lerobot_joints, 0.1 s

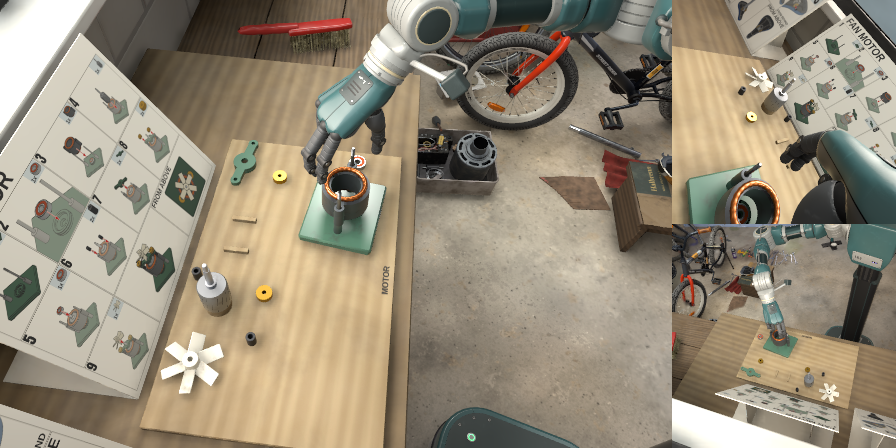R joints 56 64 -59 107 86 -58 -18, 519 -196 154, 0 -1 -100, 61 80 0, 84, tips 15 -3 124, 23 96 125, 6 96 126, -10 40 66, -21 39 60. Torso joints 765. Camera 365 280 721, 19 -53 -83, -93 -37 3
{"j1.pos": 55.9, "j2.pos": 64.4, "j3.pos": -58.6, "j4.pos": 106.7, "j5.pos": 86.4, "j6.pos": -58.5, "j7.pos": -17.5, "grip.pos": 87, "thumb_x.pos": 15.0, "thumb_y.pos": -2.7, "thumb_z.pos": 124.4, "index_x.pos": 23.4, "index_y.pos": 96.1, "index_z.pos": 125.3, "middle_x.pos": 6.2, "middle_y.pos": 96.2, "middle_z.pos": 125.5, "ring_x.pos": -9.9, "ring_y.pos": 39.8, "ring_z.pos": 66.0, "little_x.pos": -21.2, "little_y.pos": 38.9, "little_z.pos": 59.8, "t1.pos": 765.4}

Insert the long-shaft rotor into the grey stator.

{"j1.pos": 56.4, "j2.pos": 64.3, "j3.pos": -58.4, "j4.pos": 106.8, "j5.pos": 86.6, "j6.pos": -59.0, "j7.pos": -17.2, "grip.pos": 85, "thumb_x.pos": 15.0, "thumb_y.pos": 0.8, "thumb_z.pos": 124.4, "index_x.pos": 23.4, "index_y.pos": 92.6, "index_z.pos": 125.3, "middle_x.pos": 6.2, "middle_y.pos": 93.2, "middle_z.pos": 125.5, "ring_x.pos": -9.9, "ring_y.pos": 39.8, "ring_z.pos": 65.9, "little_x.pos": -21.0, "little_y.pos": 38.8, "little_z.pos": 59.9, "t1.pos": 765.5}
